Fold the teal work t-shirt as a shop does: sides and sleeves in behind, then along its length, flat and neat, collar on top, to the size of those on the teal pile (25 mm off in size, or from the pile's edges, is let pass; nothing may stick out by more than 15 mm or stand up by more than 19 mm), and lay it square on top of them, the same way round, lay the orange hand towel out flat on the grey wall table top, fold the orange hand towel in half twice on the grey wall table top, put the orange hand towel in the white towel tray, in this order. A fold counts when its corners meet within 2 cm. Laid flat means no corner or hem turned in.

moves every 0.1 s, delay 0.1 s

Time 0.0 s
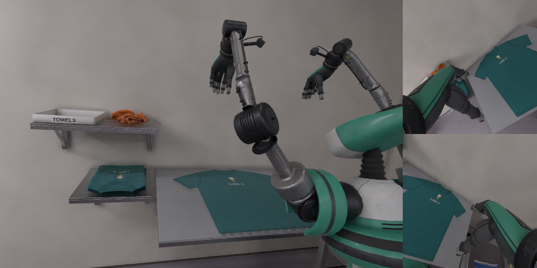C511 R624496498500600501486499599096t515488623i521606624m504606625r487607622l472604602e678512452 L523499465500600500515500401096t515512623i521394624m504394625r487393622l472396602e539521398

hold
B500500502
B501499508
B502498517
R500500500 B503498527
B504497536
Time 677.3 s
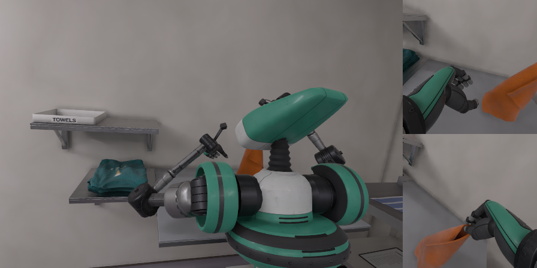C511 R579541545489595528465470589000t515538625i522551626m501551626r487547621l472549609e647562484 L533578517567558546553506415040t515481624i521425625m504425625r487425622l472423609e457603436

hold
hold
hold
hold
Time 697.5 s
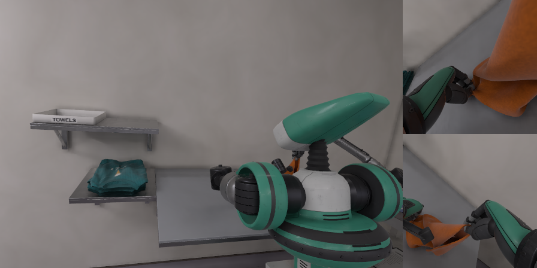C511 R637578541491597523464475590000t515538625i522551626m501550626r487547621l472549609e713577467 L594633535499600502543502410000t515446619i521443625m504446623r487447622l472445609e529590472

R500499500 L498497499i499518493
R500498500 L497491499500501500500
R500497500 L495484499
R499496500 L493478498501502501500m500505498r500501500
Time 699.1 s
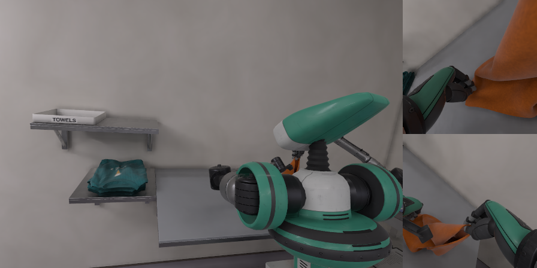C511 R637578541491597523464476590000t515538625i522551626m501550626r487547621l472549609e713577467 L593630534499600502542502409000t515448621i524448625m504448625r487450622l473447609e528590472

hold
Li495512494
Lt503482489
Li495510495
hold
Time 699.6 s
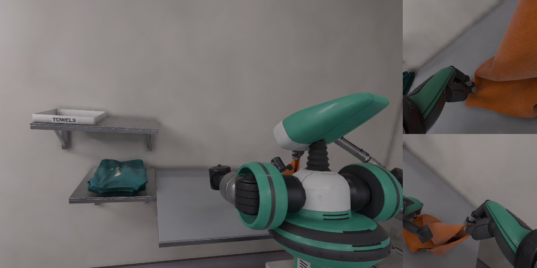C511 R637578541491597523464476590000t515538625i522551626m501550626r487547621l472549609e713577467 L593631534499600502542502409000t516443619i525453623m504449625r487450622l473447609e528590472

Li495511494
hold
Li498513494
Lt506485491i500513494m501508496
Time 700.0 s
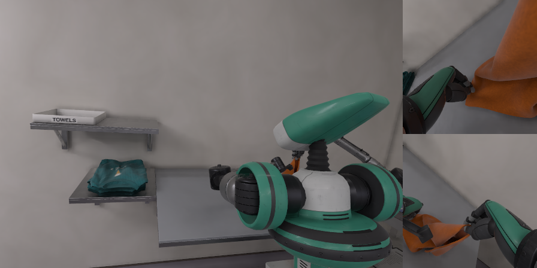C511 R637578541491597523464476590000t515538625i522551626m501550626r487547621l472549609e713577467 L593631534499600502542502409000t512442618i519451624m503448625r487450622l473447609e528590472

L499499500t505488493i500511495m502507496
L499497500500501500500t506485491i500513494m502508496
L498494499500503500500t505491495i500510496m502506497r500498500l500498500
L496492499500505500500t504504502i501504499m501503499
L494490499500506500500t503521505i502492501m501494500r500493500l500494500
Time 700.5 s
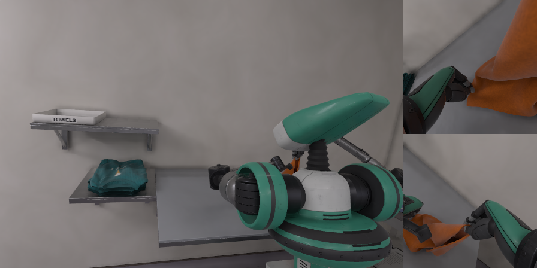C511 R637578541491597523464476590000t515538625i522551626m501550626r487547621l472549609e713577467 L593629534499600502540502408000t512442618i519451624m503448625r487449622l473447609e527590472

L494487498500508500500t502518506i501495501m500498500r500497500l500496500
L495487498500510500500t502522506i500490501m501493500r500493500l500494500
L495488499500511500500t502519507i500492502m500496501r500498500l500498500
L496490499500512500500t502525507i501487503m500491501r500493500l500493500e486493497
